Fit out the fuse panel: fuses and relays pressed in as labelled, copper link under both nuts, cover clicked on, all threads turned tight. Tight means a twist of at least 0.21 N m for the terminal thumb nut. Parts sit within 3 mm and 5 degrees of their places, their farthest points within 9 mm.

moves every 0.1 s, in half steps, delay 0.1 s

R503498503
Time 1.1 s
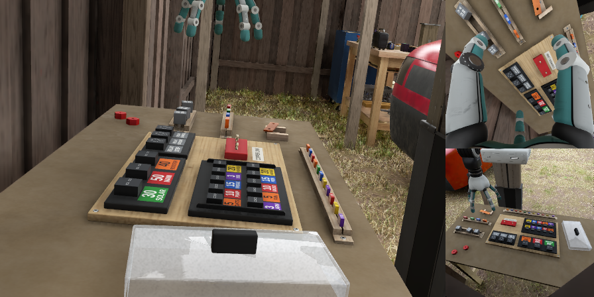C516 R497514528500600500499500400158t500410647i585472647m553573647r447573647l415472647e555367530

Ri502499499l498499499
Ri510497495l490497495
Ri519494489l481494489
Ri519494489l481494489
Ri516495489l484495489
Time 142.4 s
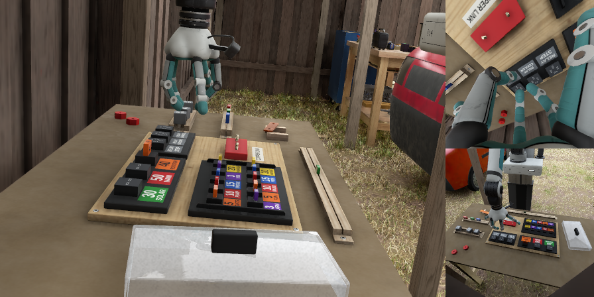C516 R486550511499600501400499505027t500479646i613463629m513517646r488517647l387463629e560416507

R536498600
R536498600
R536498600
R536498600
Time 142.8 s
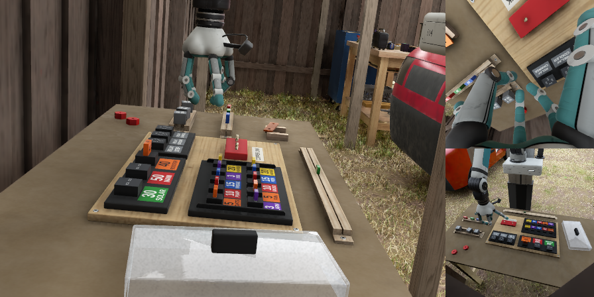C516 R494550532499600500400499504027t500479646i613463629m512517646r488517647l387463629e563413518

R536498600
R536498600
R536498600
R535500599
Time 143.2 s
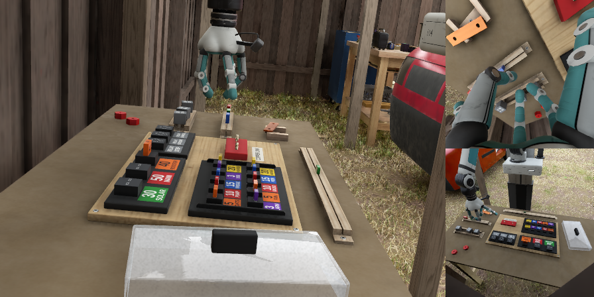C516 R501550554499600500400499504027t500479646i613463629m512517646r488517647l387463629e567413528

R534502597
R529518582
R523532559500502500500
R513536532
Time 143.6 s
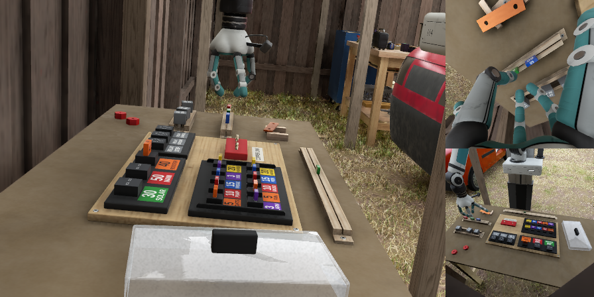C516 R507554571500600500400500505027t500479646i613463629m512517646r488517647l387463629e568416537

R506532511
R501520499
R501506499
R501500499
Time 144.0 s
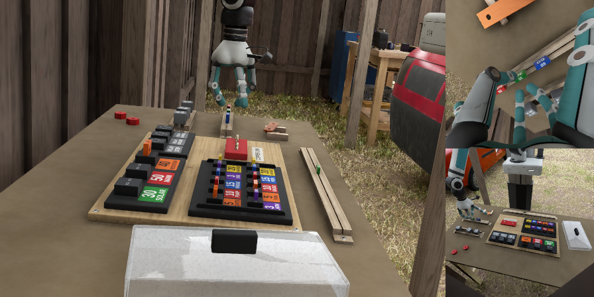C516 R507558573500600500400500505027t500479646i613463629m512517646r488517647l387463629e566419539

hold
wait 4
R503498497
hold
R501498499
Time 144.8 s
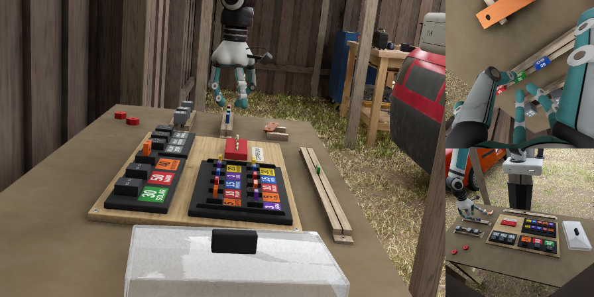C516 R507559572500600500400500505027t500479646i613463629m512517646r488517647l387463629e566419539

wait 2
R501510499500498500500
R500520500
R500524500
R500520500500500500500
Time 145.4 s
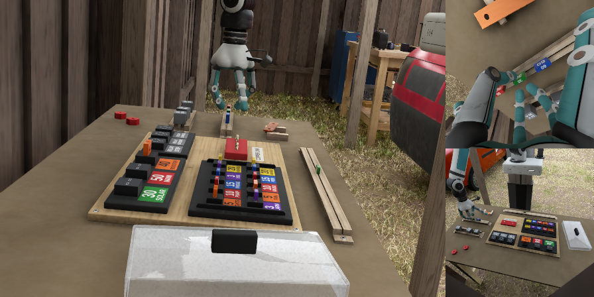C516 R507562572500600500400500504027t500479646i613463629m512517646r488517647l387463629e565422540

R501512499
R501504499
R503500500
hold
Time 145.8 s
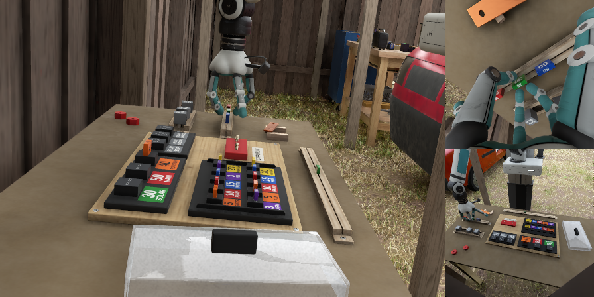C516 R507564572500600500400500504027t500479646i613463629m512517646r488517647l387463629e564423540

hold
hold
R501498499
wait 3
R504498499500502500500t500503500m498498500r502497500
Rt500504500m497497500r503496500
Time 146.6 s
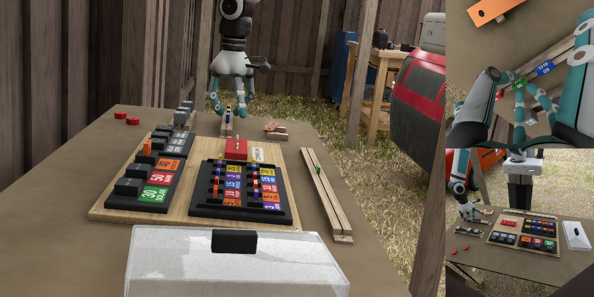C516 R507564572500600500400500505026t500479646i613463629m512517646r488517647l387463629e564423540

Rt500504500m497496500r503496500
Rt500504500m497496500r503496500
Rt500504500m497496500r503496500
Rt500504500m497496500r503496500
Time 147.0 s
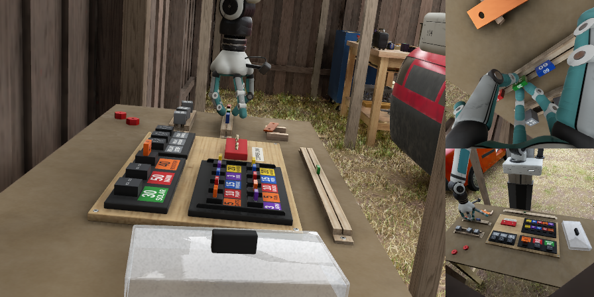C516 R507564572500600500400500505015t500484646i613463629m509513647r491513647l387463629e564423540

Rt500504500m497496500r503495500
Rt500504500m497496500r503495500
Rt500505500m497495499r504495499
Rt500506497i499500501m496495497r504495496
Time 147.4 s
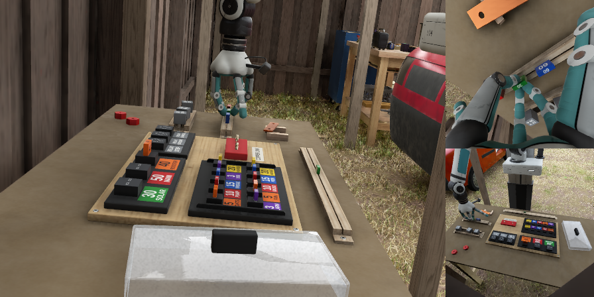C516 R507564572500600500400500505008t500487647i613463629m507509648r493509648l387463629e564423540

Rt500518488i495502504m489486489r511485488l503501502
Rt500528477i494502505m483478479r517477479l506502505
Rt500531474i494502505m482476476r518475476l506502505
Ri494502505m482475477r518475476l506502505
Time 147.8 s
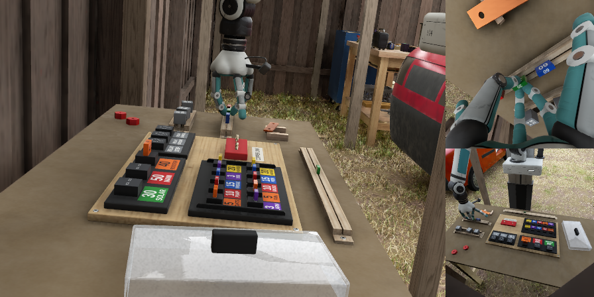C516 R507564572500600500400500505004t500490645i608465633m506508646r494508647l392465633e564423540

Ri494502505l506502505
R501492499i494502504l506502505
R501486499t500529476i494502504l506502504
R503470500i494502504l506502504
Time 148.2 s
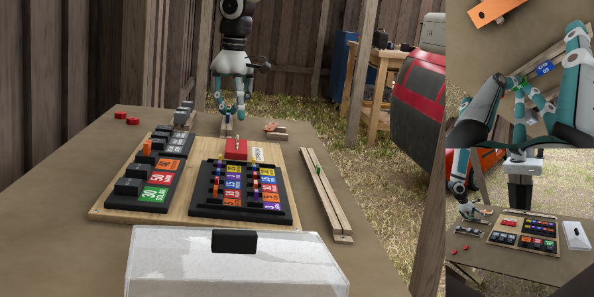C516 R507563572500600500400500505004t500490645i601467639m505508646r494508647l398467639e565422540

R501454499i493502504l506502504
R501430493i493502504l506502504
R497416480i493502504
R488434449i494502503l503501501
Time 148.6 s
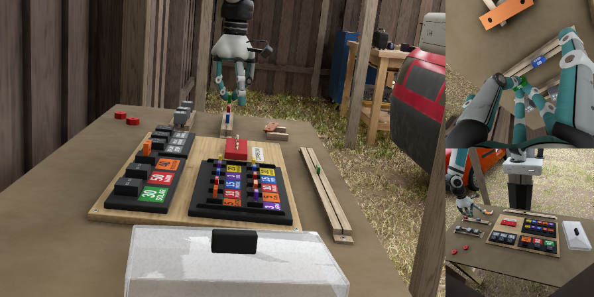C516 R507550570500600500400500505004t500490645i593470643m506508646r494508647l405469643e569414536

R479462415
R473486396
R472494391l503501501
R475498391
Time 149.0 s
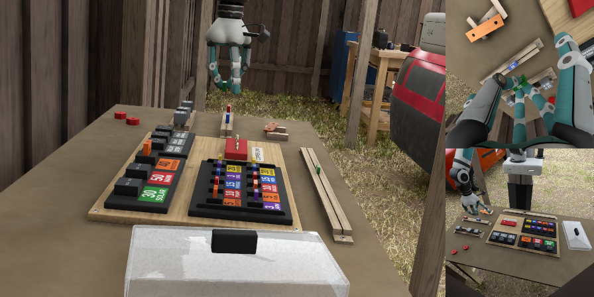C516 R502545550500600500400500505004t500490645i589471645m506508646r494508647l407470643e568410526

R473498393
R473498393
R472500391
R472498391
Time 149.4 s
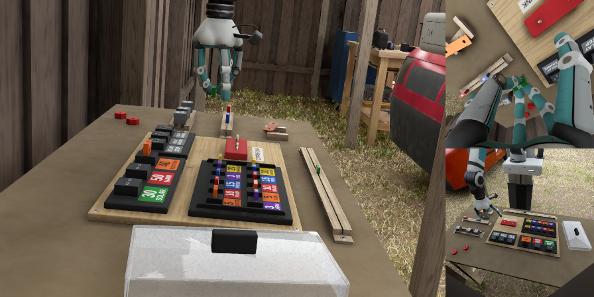C516 R495545527500600500400500505004t500490645i589471645m506508646r494508647l410471644e566409514

R473498393
R475498394
R475500394
R472498394
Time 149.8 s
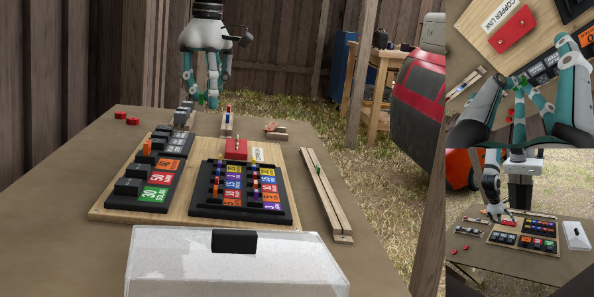C516 R489545504500600500400500505004t500490645i589471645m506508646r494508647l410471644e563412503

R472498394
R473498393
R475500394500498500500
R473498396
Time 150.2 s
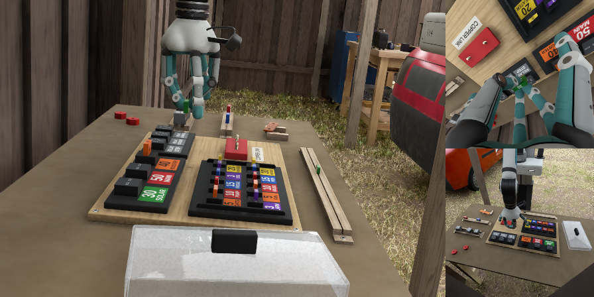C516 R483545480500600501400500505004t500490645i589471645m506508646r494508647l410471644e560416492

R472498394
R472498394
R473498396
R473498396
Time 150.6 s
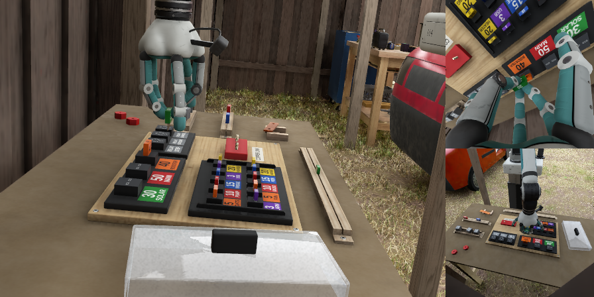C516 R477545457501600501400501505004t500490645i589471645m506508646r494508647l410471644e557424481

R475498394
R475498394
R473502398
R478522417
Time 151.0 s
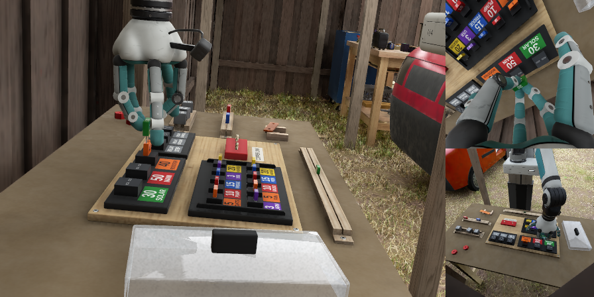C516 R471546434501600501400501505004t500490645i589471645m506508646r494508647l410471644e554437470

R487542439
R494546469
R498536490
R500520503
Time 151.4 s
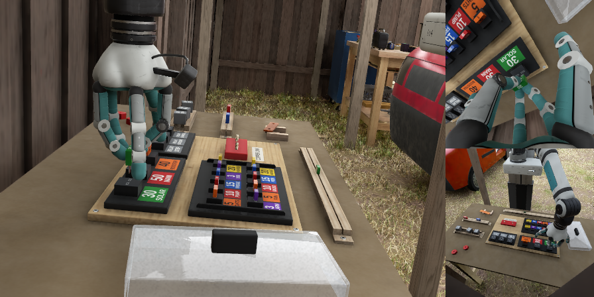C516 R468555426501600501400501505004t500490645i589471645m506508646r494508647l410471644e552449466

R501506504
R503500503499500501500
hold
R503498503
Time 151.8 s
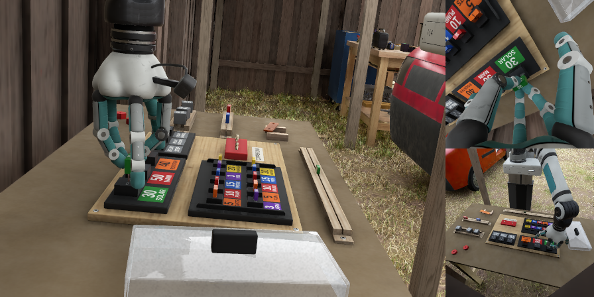C516 R468556426500600500400500505004t500490645i589471645m506508646r494508647l410471644e552450466

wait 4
Rt500529477m483475476r518474476l501500501
R503496506
hold
hold
